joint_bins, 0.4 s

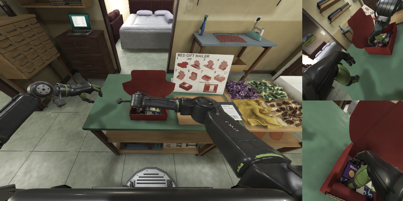R joints 68 2 -91 77 32 -77 84, 527 81 836, 0 0 -100, 100 -2 0, 67, tips 15 4 125, 21 86 126, 4 87 125, -12 87 122, -27 94 108. L joints 24 66 -18 101 94 -53 -30, 498 323 969, 20 -19 -96, -71 65 -28, 40, tips 15 -19 125, 24 -74 125, 6 -75 125, -10 -40 66, -21 -39 60. Torso joints 436. Base. Head 0 49. Camera 101 3 1402, 66 0 -75, 0 -100 0

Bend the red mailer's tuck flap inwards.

134 130 134 137 133 118 125 198 128 129 128 128 128 128 128 128 128 128 128 128 127 125 130 152 113 106 145 61 126 206 107 128 128 128 128 128 128 128 128 128 128 128 128 128 128 128 128 128 128 128 128 128
